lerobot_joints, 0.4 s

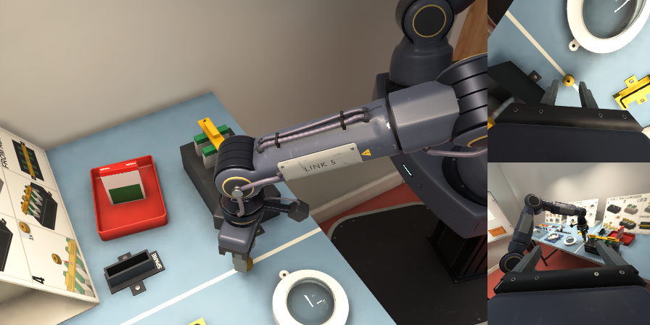R joints 18 -50 -10 139 57 79 91, 222 -141 1185, 55 82 -15, 81 -57 -13, 110. L joints 6 46 12 73 -32 66 -13, 575 222 893, 0 0 -100, 50 87 0, 40. Torso joints 479. Camera 653 658 1603, -13 -67 -73, -97 22 -3
{"right_j1.pos": 18.4, "right_j2.pos": -49.7, "right_j3.pos": -9.9, "right_j4.pos": 139.0, "right_j5.pos": 56.8, "right_j6.pos": 78.7, "right_j7.pos": 91.3, "right_grip.pos": 100, "left_j1.pos": 5.8, "left_j2.pos": 45.8, "left_j3.pos": 12.0, "left_j4.pos": 73.3, "left_j5.pos": -31.6, "left_j6.pos": 66.0, "left_j7.pos": -12.9, "left_grip.pos": 37, "t1.pos": 478.8}

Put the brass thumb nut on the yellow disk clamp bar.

{"right_j1.pos": 18.4, "right_j2.pos": -49.7, "right_j3.pos": -9.9, "right_j4.pos": 139.0, "right_j5.pos": 56.8, "right_j6.pos": 78.7, "right_j7.pos": 91.3, "right_grip.pos": 100, "left_j1.pos": 5.7, "left_j2.pos": 46.1, "left_j3.pos": 12.0, "left_j4.pos": 73.2, "left_j5.pos": -31.6, "left_j6.pos": 65.9, "left_j7.pos": -12.8, "left_grip.pos": 37, "t1.pos": 478.8}
